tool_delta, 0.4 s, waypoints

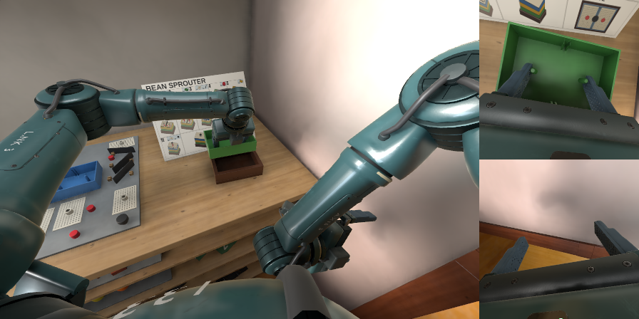R 249 395 184, 91 33 25, 24 -91 33, 110. L -33 363 493, -15 85 50, 96 0 29, 85. Base. Camera 488, 0 67 74, 100 0 0

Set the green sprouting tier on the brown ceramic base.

R500500500 L484522512498500501494 B500500500
